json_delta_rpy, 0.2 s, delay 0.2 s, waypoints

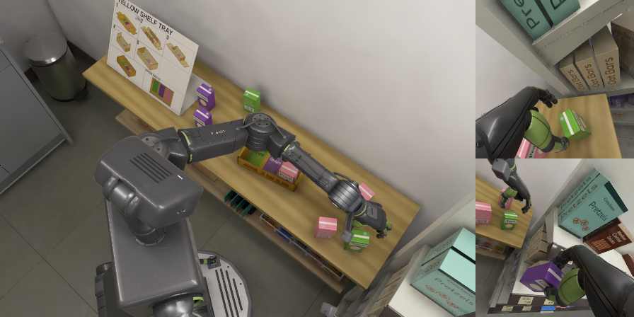R 450 -318 1056, 1 -7 -100, 97 26 -1, 35, tips 14 20 124, 24 70 125, 6 70 125, -10 43 56, -22 41 51. L 593 -44 942, 0 0 -100, -90 43 0, 70, tips 15 -4 124, 24 -89 126, 6 -89 125, -10 -40 66, -21 -39 60. Base. Camera 141 -317 2116, 11 46 -88, 96 -27 -1

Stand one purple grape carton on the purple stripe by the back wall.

{"right": {"position": {"x": -0.2, "y": -0.1, "z": 0.7}, "rotation": {"roll": 0.0, "pitch": -0.1, "yaw": 0.3}, "grip": 0.22, "thumb": {"thumb_x": 1.4, "thumb_y": 11.0, "thumb_z": -2.5}, "index": {"index_x": 0.0, "index_y": -6.6, "index_z": -1.4}, "middle": {"middle_x": -0.6, "middle_y": -4.3, "middle_z": -1.6}, "ring": {"ring_x": 0.6, "ring_y": -1.3, "ring_z": 0.9}, "little": {"little_x": 0.6, "little_y": 0.0, "little_z": 0.4}}, "left": {"position": {"x": -3.8, "y": -1.0, "z": -44.1}, "rotation": {"roll": 0.1, "pitch": 0.0, "yaw": 0.0}, "grip": 0.60, "thumb": {"thumb_x": 0.1, "thumb_y": -8.0, "thumb_z": 0.0}, "index": {"index_x": 0.0, "index_y": 5.9, "index_z": 0.0}, "middle": {"middle_x": 0.5, "middle_y": 7.2, "middle_z": 0.0}, "ring": {"ring_x": 0.0, "ring_y": 0.1, "ring_z": -0.1}, "little": {"little_x": -0.2, "little_y": 0.0, "little_z": -0.2}}, "base": {"forward": 0.0, "left": 0.0, "turn_left": -0.1}}
